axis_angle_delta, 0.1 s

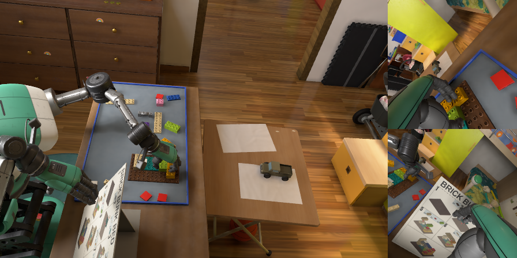R 422 -206 1033, 0 0 -100, 100 0 0, 96, tips 15 -12 123, 21 106 124, 4 106 125, -13 107 122, -28 104 102. L 674 48 830, -6 19 -98, -100 2 7, 37, tips 15 -20 124, 23 -71 125, 7 -73 125, -10 -40 65, -21 -39 59. Base. Camera 648 -717 1821, 10 70 -71, 99 -3 11

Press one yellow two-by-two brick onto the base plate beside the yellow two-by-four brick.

right position: 0.1 0.0 -0.1; rotation: -0.02 0.99 -0.17 0.1
left position: -0.2 -0.1 -1.9; rotation: 0.20 0.98 -0.05 0.8; gripper: 3.9; thumb: -0.1 0.0 0.0; index: 0.2 -0.3 0.1; middle: 0.0 0.1 0.0; ring: 0.0 0.0 0.1; little: 0.0 0.0 0.1
base: 0.0 0.0 0.0
